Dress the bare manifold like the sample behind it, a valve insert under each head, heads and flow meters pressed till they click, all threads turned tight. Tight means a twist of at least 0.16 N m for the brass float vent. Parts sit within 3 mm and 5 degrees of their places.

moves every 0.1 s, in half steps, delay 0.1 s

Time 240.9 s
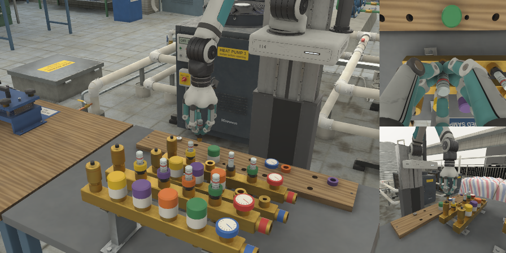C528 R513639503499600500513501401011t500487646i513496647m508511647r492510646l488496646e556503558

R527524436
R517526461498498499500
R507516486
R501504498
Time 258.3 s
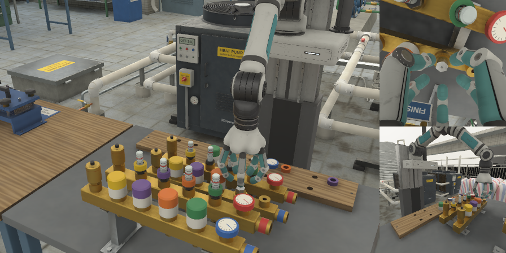C528 R540642457500600500538500408045t500470647i529491647m518525647r482525647l471491647e568521537

R542448576500528500500
R549472587501532498500
R549490590501532498500
R550506593501532498500
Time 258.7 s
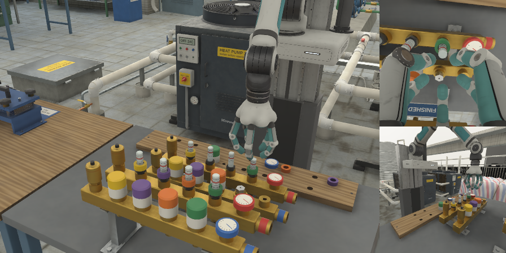C528 R550636475500600499517499401045t500470647i529491647m518525647r482524647l471491647e574504547

R551514591501532498500
R549522590503530499500
R548528589502530501500
R547536586500532500500
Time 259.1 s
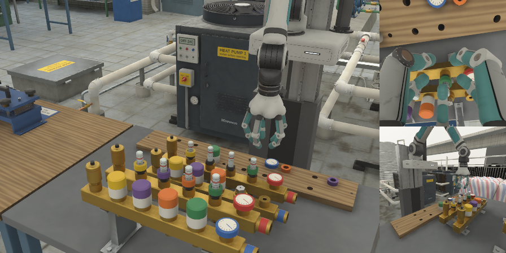C528 R561640494499600500493500400045t500470647i529491647m518525647r482524647l471491647e578496554

R547540584501532498500
R541546577501532498500
R536548567500530500500
R526546547500524500500
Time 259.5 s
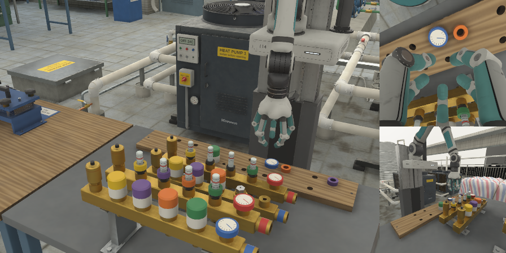C528 R570650510500600500470500405045t500470647i529491647m518525647r482524647l471491647e581496554

R514538529500518500500
R505520513
hold
hold
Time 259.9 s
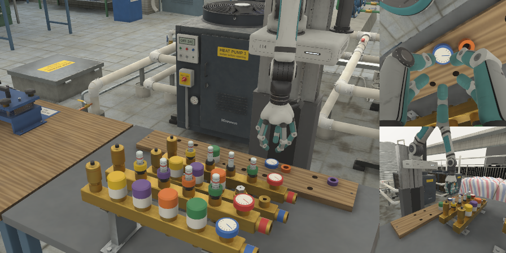C528 R572656513499600500462500407045t500470647i529491647m518525647r482524647l471491647e581498551

R498508503t500498500i501499500m500501500r499501500l499500500
R498520503t500495500i505498500m502504500r497504500l496499500
R498526503t500494500i506498500m503504500r497505500l494498500
R499526502
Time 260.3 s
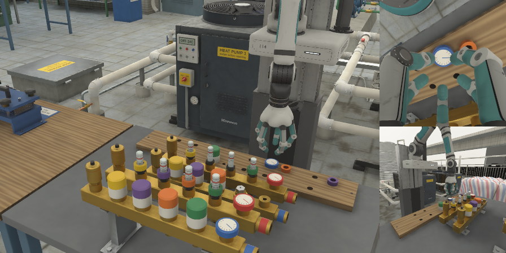C528 R572660514500600500462500407052t500466647i532489647m520528647r480527647l468490647e580501548

R499532502m502502500l497499500
R501540503
R501542503
R499540502
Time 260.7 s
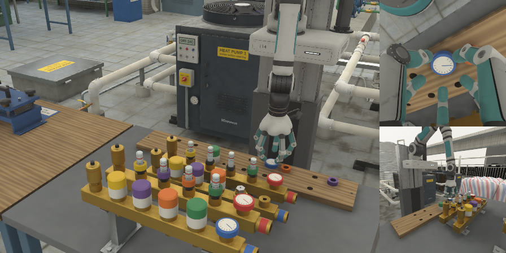C528 R572668514500600500462500407057t500464647i535489647m521529647r479529647l465489647e579508543

R499532502
R499522504
hold
R499500502
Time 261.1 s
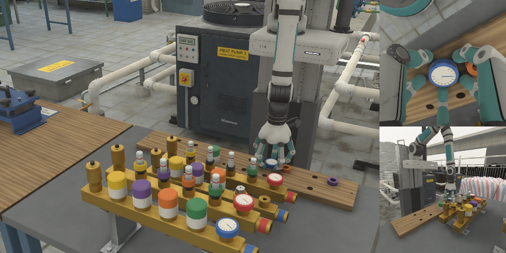C528 R572673514500600500462500407057t500464647i535488647m522530647r479529647l465489647e578512540

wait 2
Rt500504500i497501500m498497500r502497500l504501500
Rt500505500i495502500m497496500r503495500l505502500
Rt500505500l505502500
Rt500505500i495502500m497496500r503495500l505502500
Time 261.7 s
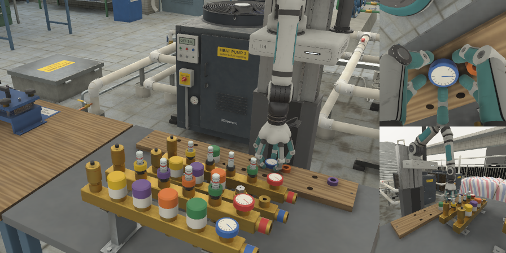C528 R572673514500600500462500407050t500467647i532489647m520527647r481527647l468490647e578512540

Rt500505500i495502500m497496500r504495500l505502500
Rt500505500i495502500m497496500l505502500
Rt500501500i499500500m500499500r501499500l505502500
Rt500503499i497501499m498497499r503497499l503501499
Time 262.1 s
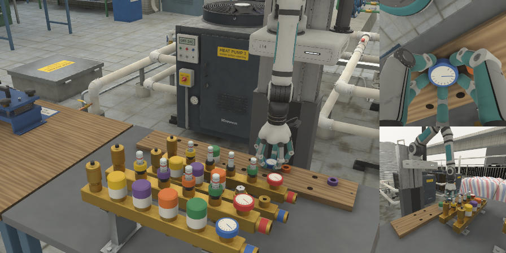C528 R572673514499600500462500407043t500471647i529491647m518525647r483524648l473492648e578512540

Rt500506497i492502496m495493496r506493496l507502496
Rt500507497i491503496m494492496r506492496l508502496
R501490503
R501472503
R498448499
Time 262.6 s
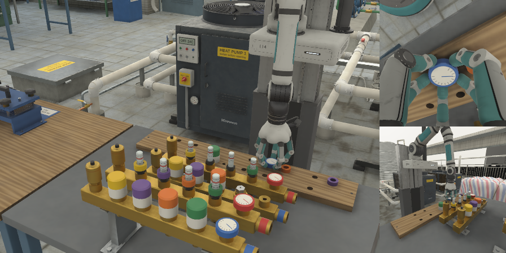C528 R572671513499600500462500407041t500472647i528491646m517524647r483523647l474492646e579510542

R496428495
R493416483
R488412465
R482418446
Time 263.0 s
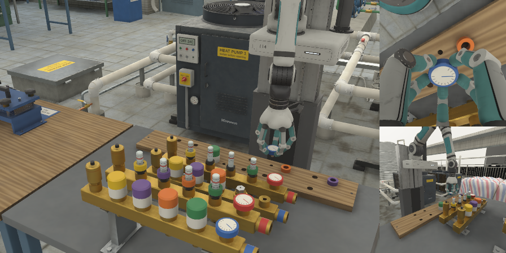C528 R571654509499600500462500407041t500472647i528491646m517524647r483523647l474492646e581498551

R477430431501502498500
R475444420
R474454414
R472464410
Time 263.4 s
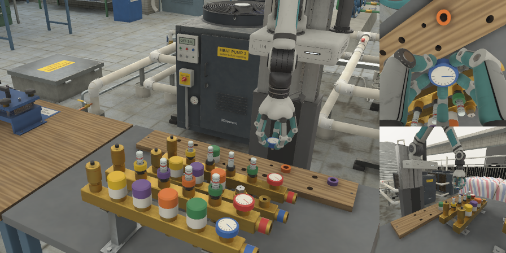C528 R566641492500600501462501408041t500472647i528491646m517524647r483523647l474492646e580497552

R472472407
R470482406
R471490405
R471498405
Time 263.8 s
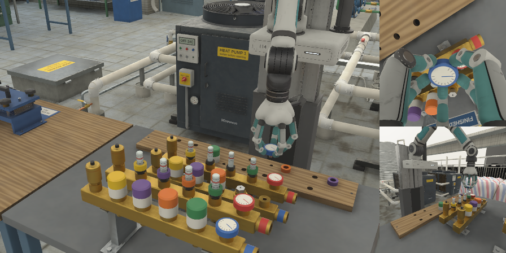C528 R560637471500600501461501408041t500472647i528491646m517524647r483523647l474492646e578506544

R471508405
R472518410497498501500
R476530422
R482536441
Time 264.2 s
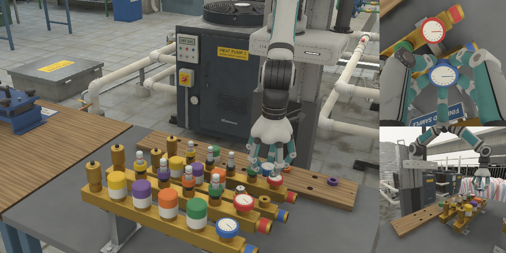C528 R554641451500600501462501407041t500472647i528491646m517524647r483523647l474492646e575523534

R488538468
R495528487
R498512499
hold
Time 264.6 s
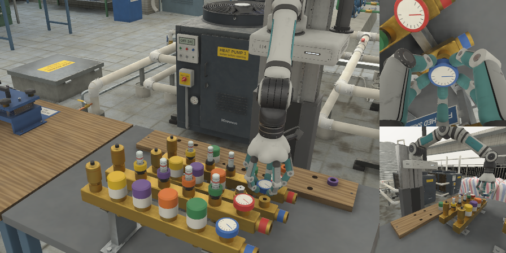C528 R552648446500600500462500407041t500472647i528491646m517524647r483523647l474492646e574532531

hold
R501506503t500509496i488505495m493489495r508489494l511504495
R503514502t500511495i485506493m491486493r510486492l514505493
R502516504
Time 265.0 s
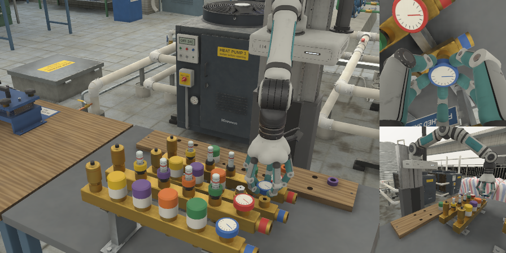C528 R553650446500600500462500407040t500472646i528491646m517524646r484522647l474492646e574533531

R501514503
R498518503l514504494
R499522504
R499520504
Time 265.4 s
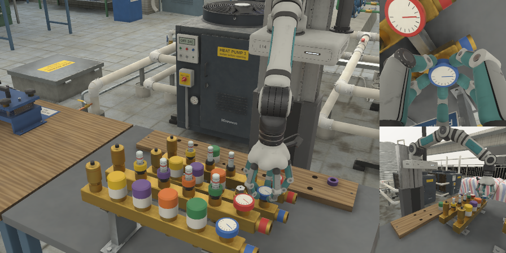C528 R553654446500600500462500407040t500473646i528491646m517524646r484522646l474492646e574536530

R501516503
hold
R499502504
hold
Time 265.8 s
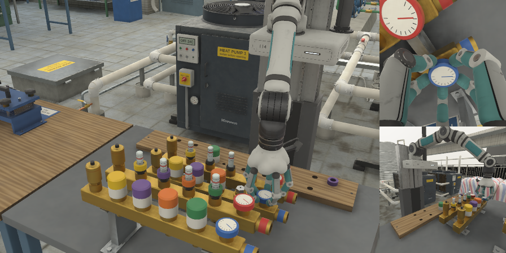C528 R553656446500600500462500407040t500472646i527491646m517523646r484522646l474492646e574537530

hold
R499498502
hold
hold
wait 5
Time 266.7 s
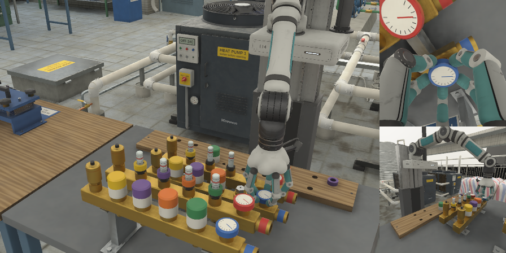C528 R553656446500600500462500407041t500472647i528491646m517524646r483522646l474492646e574537530

hold
R499500504t500506498i492503497m495493497r505493497l507502497
R499502504t500501500i499500500m500499500r500499500l501500500
Rt500499500i501500500m500501500r500501500l499500500
Rm501500500r500501500
Rt500499500i501500500m501500500r500501500l499500500
R501502503t500499500m501501500r499501500
Rt500495500i505499500m503504500r497504500l495498500
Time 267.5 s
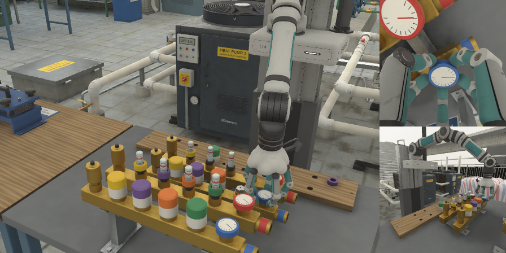C528 R553656446500600500462500407044t500470647i529490647m518525647r482524647l472491646e574537529

R499494504t500493500i506498500m503505500r497505500l493497500
R499472504500496500500t500495500i504499500m502503500r497504500l494498500
R502446508500492500500l497499500
R512430528498486499500
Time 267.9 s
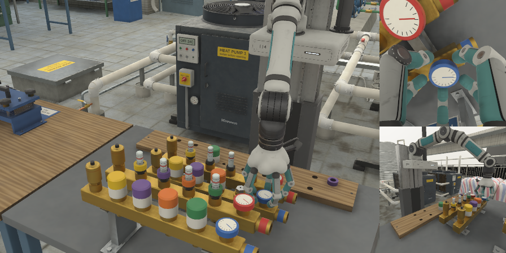C528 R553653446500600500464500407055t500464647i534489647m521529647r479528647l466489647e575533531

R526430554500482500500
R537448577500482500500
R544472591500480500500
R546492598500480500500
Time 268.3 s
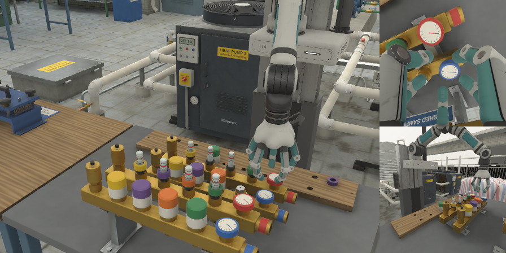C528 R559641459500600499476499403056t500464647i534489647m521529647r479529647l466489647e578513539

R548504599503480499500
R548514599503480499500
R546522598500482500500
R546528595500482500500
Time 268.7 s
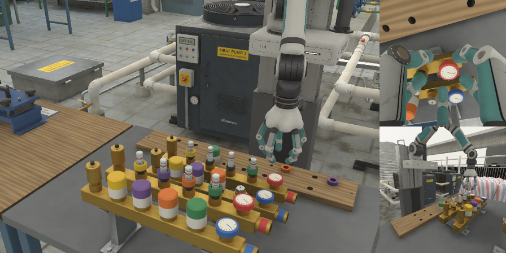C528 R570643480500600500492500400056t500464647i534489647m521529647r479529647l466489647e583502547

R544532594501480498500
R542534587501480498500
R537538580500482500500
R528536558500484500500
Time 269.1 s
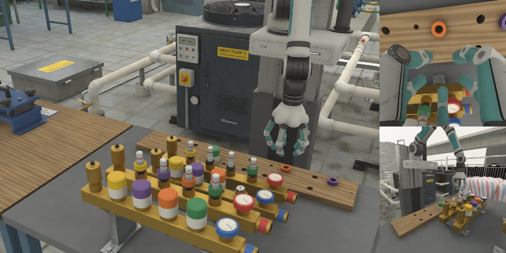C528 R579650499500600499506499400056t500464647i534489647m521529647r479529647l466489647e587499549

R517530539500488500500
R508516520
hold
hold
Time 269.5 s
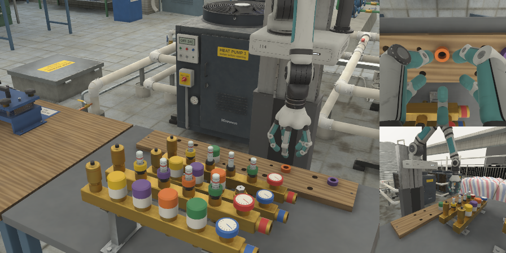C528 R583656505500600499513499401056t500464647i534489647m521529647r479529647l466489647e588500548

hold
R498510503t500504500i496501500m498497500r503497500l503501500
R498520503t500505500i495501500m497495500r503495500l504502500
R498524503503500499500t500505500i495501500r503495500l504502500
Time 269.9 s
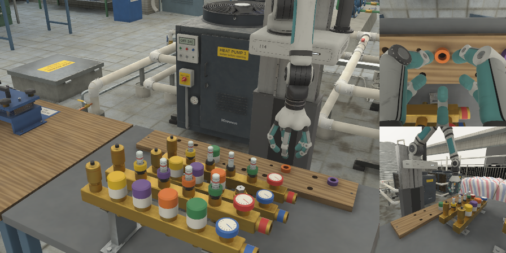C528 R583658506500600500513500401050t500467647i532490647m520527647r481527647l468490647e587501547

R497526501t500502499i498501499m498498499r502498499l502501499
R497532501t500505498i493502497m495494497r505494497l507502497
R498540503t500501500i499501500m499499500r501499500l502500500
R499542502t500503499i496501499m497496499r503496499l504501499
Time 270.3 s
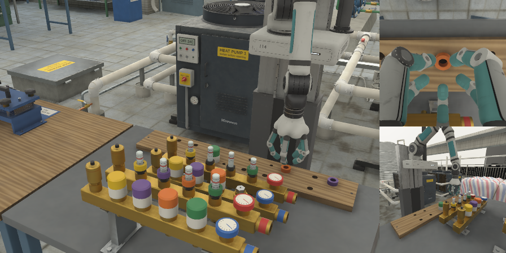C528 R582665506500600501513501401039t500472646i526491645m516522645r484522645l473491645e586507542

R501542503t500506498i492503497m495493497r505493497l507502497
R501532503t500499501i501500501m501501501r499502501l499500501
R499520504i503499502l497499502
R498508503
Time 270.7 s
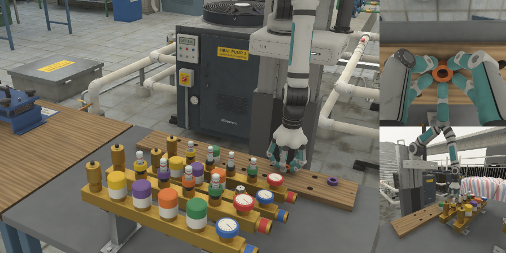C528 R582673506500600501513501401037t500472646i525492646m515521646r485522646l474492645e586513538

Rm502503501
hold
Rr498501500
Rt500502500i498500500m499499500r500499500l501500500
Rt500505500i495501500m497496500r502496500l504501500
hold
Rt500505500i495502500m497496500r503496500l504502500
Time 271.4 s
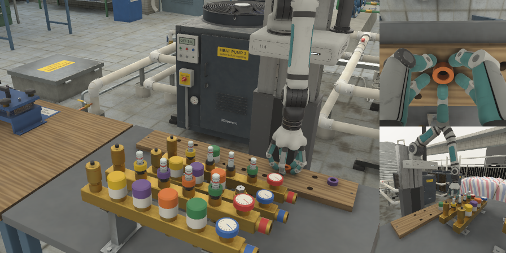C528 R582673506500600501513501401037t500474647i525492647m516521647r484522647l474491647e586513538

R501500503t500505500i495502500m497496500r503496500l505502500
Rt500505500i495502500m497496500r503496500
Rt500503500i495502500m497496500r501498500l505501500
Rt500500499i500500499m500500499r500500499l503501500
